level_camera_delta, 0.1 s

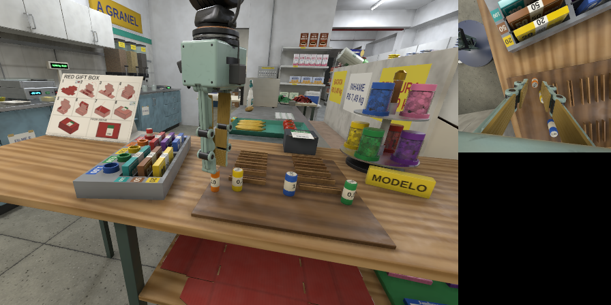R -26 182 447, 1 100 0, 50 0 87, 38. Camera 275, 1 34 94, 100 -4 0

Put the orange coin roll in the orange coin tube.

R500519501500500500500
